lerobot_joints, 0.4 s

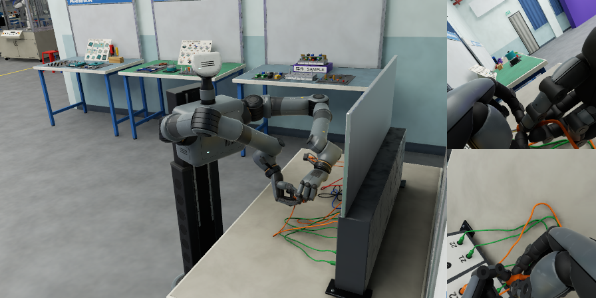R joints 110 30 -105 109 -128 71 85, 538 42 144, 94 31 -13, 1 -42 -91, 1, tips 17 36 123, 24 58 125, 6 48 124, -13 41 58. L joints 70 67 -72 108 125 -32 -36, 563 39 139, 0 -37 -93, -33 88 -35, 2, tips 17 -32 108, 25 -56 109, 6 -44 63, -14 -43 57. Torso joints 659. Base. Camera 1465 -947 921, -75 54 -39, 60 80 -6
{"right_j1.pos": 109.9, "right_j2.pos": 30.3, "right_j3.pos": -104.8, "right_j4.pos": 108.9, "right_j5.pos": -128.3, "right_j6.pos": 70.9, "right_j7.pos": 85.2, "right_grip.pos": 1, "right_thumb_x.pos": 16.9, "right_thumb_y.pos": 35.8, "right_thumb_z.pos": 122.9, "right_index_x.pos": 24.4, "right_index_y.pos": 57.6, "right_index_z.pos": 125.4, "right_middle_x.pos": 5.6, "right_middle_y.pos": 48.0, "right_middle_z.pos": 123.6, "right_ring_x.pos": -13.4, "right_ring_y.pos": 41.3, "right_ring_z.pos": 58.1, "left_j1.pos": 69.8, "left_j2.pos": 67.2, "left_j3.pos": -71.7, "left_j4.pos": 107.6, "left_j5.pos": 124.7, "left_j6.pos": -31.7, "left_j7.pos": -36.2, "left_grip.pos": 2, "left_thumb_x.pos": 17.0, "left_thumb_y.pos": -31.5, "left_thumb_z.pos": 107.7, "left_index_x.pos": 24.7, "left_index_y.pos": -56.0, "left_index_z.pos": 109.0, "left_middle_x.pos": 5.6, "left_middle_y.pos": -44.4, "left_middle_z.pos": 63.3, "left_ring_x.pos": -13.5, "left_ring_y.pos": -42.7, "left_ring_z.pos": 56.5, "t1.pos": 658.8, "forward.pos": 0.0, "left.pos": 0.0, "turn_left.pos": 0.0}

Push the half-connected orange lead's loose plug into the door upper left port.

{"right_j1.pos": 109.9, "right_j2.pos": 30.3, "right_j3.pos": -104.7, "right_j4.pos": 108.8, "right_j5.pos": -128.3, "right_j6.pos": 70.8, "right_j7.pos": 85.1, "right_grip.pos": 0, "right_thumb_x.pos": 19.8, "right_thumb_y.pos": 57.3, "right_thumb_z.pos": 114.8, "right_index_x.pos": 23.5, "right_index_y.pos": 43.9, "right_index_z.pos": 119.7, "right_middle_x.pos": 5.6, "right_middle_y.pos": 39.1, "right_middle_z.pos": 118.6, "right_ring_x.pos": -13.4, "right_ring_y.pos": 42.2, "right_ring_z.pos": 56.3, "left_j1.pos": 69.8, "left_j2.pos": 67.2, "left_j3.pos": -71.7, "left_j4.pos": 107.7, "left_j5.pos": 124.7, "left_j6.pos": -31.6, "left_j7.pos": -36.2, "left_grip.pos": 13, "left_thumb_x.pos": 17.8, "left_thumb_y.pos": -22.4, "left_thumb_z.pos": 108.5, "left_index_x.pos": 25.9, "left_index_y.pos": -66.2, "left_index_z.pos": 108.5, "left_middle_x.pos": 5.6, "left_middle_y.pos": -43.4, "left_middle_z.pos": 67.3, "left_ring_x.pos": -13.5, "left_ring_y.pos": -41.7, "left_ring_z.pos": 59.5, "t1.pos": 658.9, "forward.pos": -0.1, "left.pos": 0.0, "turn_left.pos": 0.0}
